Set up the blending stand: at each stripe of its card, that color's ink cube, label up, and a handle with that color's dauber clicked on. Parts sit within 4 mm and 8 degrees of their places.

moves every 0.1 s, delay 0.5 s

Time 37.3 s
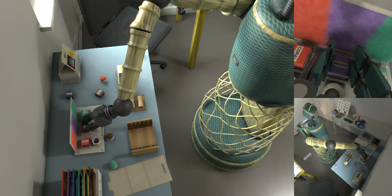C559 R424797396417555490488500599034e510692488

hold
R502497501e503495499
R506492501
R514483502500499499485
R522475505500497496500
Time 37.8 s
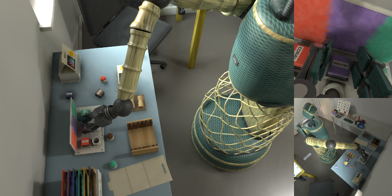C559 R424797396417555490488500599045e510692488

R524475509499494492500
R520485511498491488500
R514495513498489486500
R511499513498488485500
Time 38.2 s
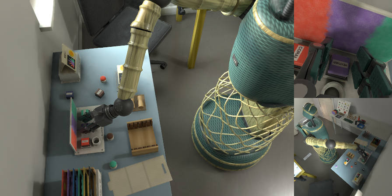C559 R426795396417555490488500599044e512687489

R512500513498487485500
R512499514499487485500
R511500515499486486500
R512500515499485487500
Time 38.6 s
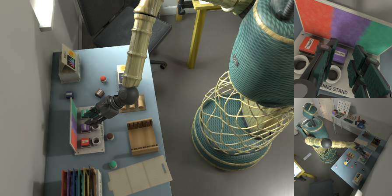C559 R435787400427565481478504598030e513678503

R513500516499485488500
R513499517500484489500
R513500518501482491500
R513500519501482493500
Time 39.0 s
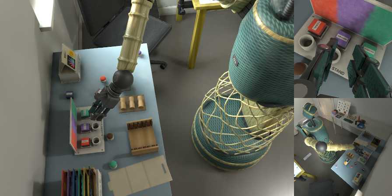C559 R440787405444577469464511593030e512676515

R514500518501481496500
R514500518501481498500
R513501518501481500500
R512501518500481502500
